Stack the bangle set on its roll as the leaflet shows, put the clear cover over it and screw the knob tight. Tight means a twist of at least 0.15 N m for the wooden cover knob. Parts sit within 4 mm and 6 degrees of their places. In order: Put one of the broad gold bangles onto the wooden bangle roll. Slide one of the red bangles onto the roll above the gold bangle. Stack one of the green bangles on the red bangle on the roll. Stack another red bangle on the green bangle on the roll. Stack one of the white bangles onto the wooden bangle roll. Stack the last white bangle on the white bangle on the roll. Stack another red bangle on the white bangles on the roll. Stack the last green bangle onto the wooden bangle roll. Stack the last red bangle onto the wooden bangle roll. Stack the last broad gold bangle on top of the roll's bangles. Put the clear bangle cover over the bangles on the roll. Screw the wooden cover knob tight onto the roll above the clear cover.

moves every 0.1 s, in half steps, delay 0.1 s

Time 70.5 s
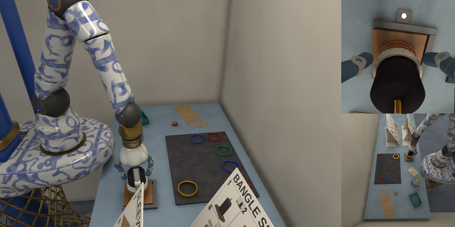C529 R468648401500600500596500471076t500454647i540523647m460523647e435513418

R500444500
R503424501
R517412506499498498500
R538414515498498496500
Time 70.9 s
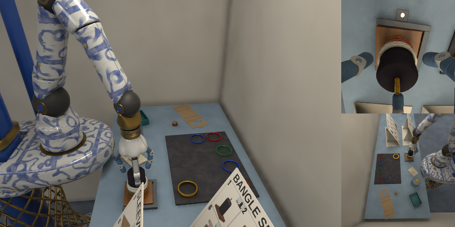C529 R469635401501600500596499471076t500454647i540523647m460523647e421507423

R565442526497498486500
R584474536495496475500
R581498535494496469500
R572510531492496465500i501501500
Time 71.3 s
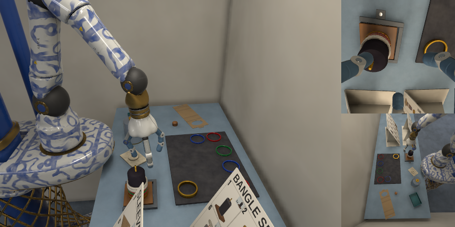C529 R481625406511599497596489473076t500454647i540523647m460523647e418506426

R571514529493496463500
R579518527496494463500
R591520525499494473500
R602522523499494482500
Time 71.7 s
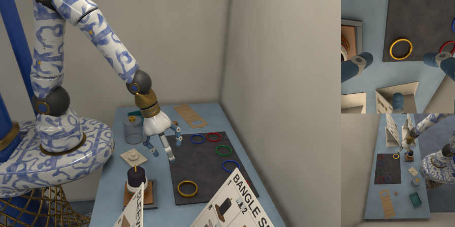C529 R499628412537593494590463478077t500454647i540523647m460523647e426509426

R609522520499494489500
R611522510499494494500
R611522498499494498500
R609522490498494505500
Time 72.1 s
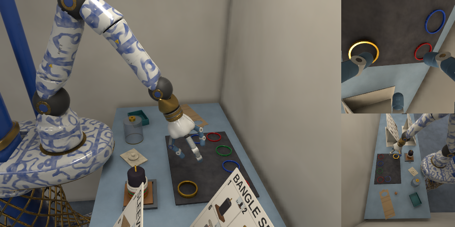C529 R522632415542591494589458482077t500454647i541524647m460523647e444517426

R600522486501494518500e582564480
R592524485503494530500
R582528482503496535500
R577534487504498537500
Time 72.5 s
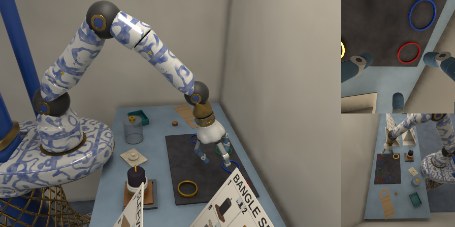C529 R540636413530595497594470485077t500454647i541524647m460523647e457528423

R570542486503498535500
R560552489503498530500
R539552492502498520500
R517544498501500506500
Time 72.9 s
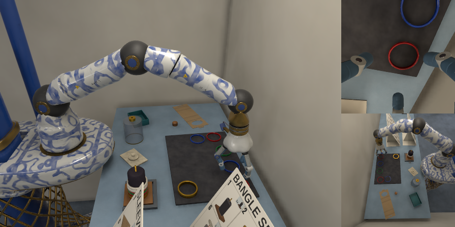C529 R554645411503600500599497486077t500454647i541524647m460523647e476555420

R504524500500500500500
R503508501
hold
hold
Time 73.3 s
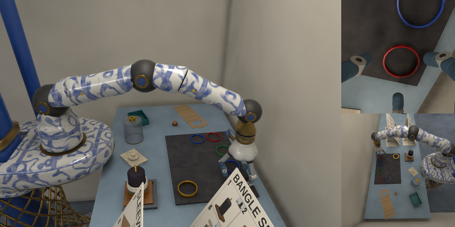C529 R556651410500600500599500487077t500454647i541524647m460523647e479564420

hold
hold
R500498500
hold
R500498500
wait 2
R505516497t500501500i499499500
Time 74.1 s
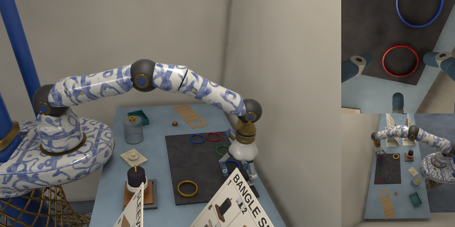C529 R556651410500600500599500487077t500454647i541524647m460523647e479564420

R510532497m501500500
R508542498
R504538500
R502528499
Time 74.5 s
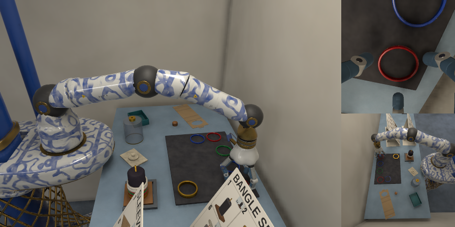C529 R558658410500600500599500487075t500454647i540523647m460523647e481570420

R500520500
hold
R500502500
hold
